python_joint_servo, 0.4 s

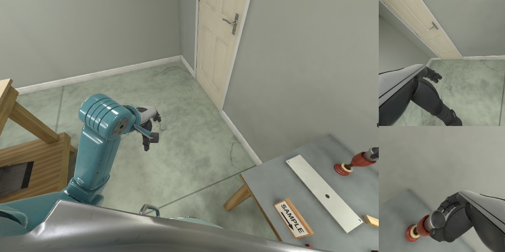R joints 26 46 4 68 17 -70 40, 472 -646 177, 0 0 -100, 55 -83 0, 42, tips 15 17 124, 24 74 125, 6 74 126. L joints 15 15 -19 143 5 -115 26, 368 180 268, 0 0 -100, -100 0 0, 96, tips 15 12 123, 21 -106 124, 4 -106 125. Torso joints 427. Base. Camera 107 12 676, 60 10 -80, 16 -99 0
right.servo_j([0.445, 0.809, 0.076, 1.190, 0.304, -1.227, 0.692])
right.gripper.move(0.042)
right.move_thumb(0.015, 0.017, 0.124)
right.move_index(0.024, 0.074, 0.125)
right.move_middle(0.006, 0.074, 0.126)
left.servo_j([0.267, 0.257, -0.336, 2.499, 0.089, -2.007, 0.451])
left.gripper.move(0.096)
left.move_thumb(0.015, 0.012, 0.123)
left.move_index(0.021, -0.106, 0.124)
left.move_middle(0.004, -0.106, 0.125)
torso.move(0.427)
base.move(0.000, 0.000, 0.000)

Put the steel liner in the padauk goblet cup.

right.servo_j([0.439, 0.780, 0.068, 1.123, 0.288, -1.150, 0.693])
right.gripper.move(0.027)
right.move_thumb(0.017, 0.033, 0.121)
right.move_index(0.022, 0.066, 0.123)
right.move_middle(0.006, 0.065, 0.123)
